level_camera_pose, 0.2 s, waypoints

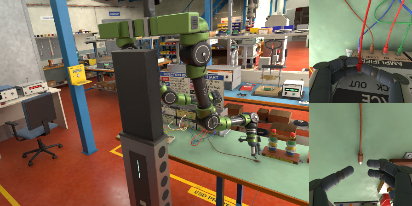R 567 798 1138, 24 96 -14, 53 0 85, 27, tips 0 -23 130, 12 21 131, -12 22 131. L 387 715 1497, 22 97 7, -72 11 69, 4, tips 0 9 127, 12 -12 131, -12 -12 132. Base. Camera 838, -3 33 94, 100 9 0
R642700534524596486553500585027t500500500i500500500m500500500 L597679624522597507428511569004t500500500i500500500m500500500 B500500500

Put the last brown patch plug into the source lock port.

R642700535524596486552500585027t500499500 L597678625522597507428511569000t500481485i500518487m500520486
